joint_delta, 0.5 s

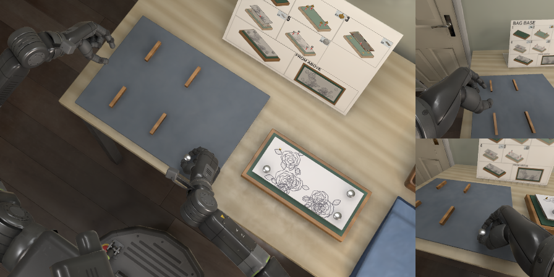R joints 52 27 -78 115 14 -66 105, 429 55 22, 5 56 -82, 100 -9 0, 6, tips 16 31 125, 15 61 125, 7 44 71, -10 40 64, -21 40 57. L joints 26 60 -1 106 71 -71 44, 505 359 192, 15 -55 -82, -96 -27 0, 17, tips 15 -25 125, 15 -69 125, 6 -43 74, -10 -40 66, -21 -39 59. Torso joints 269. Base. Camera 165 -166 1498, 22 14 -97, 57 -82 1

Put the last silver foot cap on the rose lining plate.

R542522529540551447508494t500506499i501496499m500500494r500500495l500501496 L501500500501500500501500t500500500i500500500m500500499r500501500l500500500 B500500500
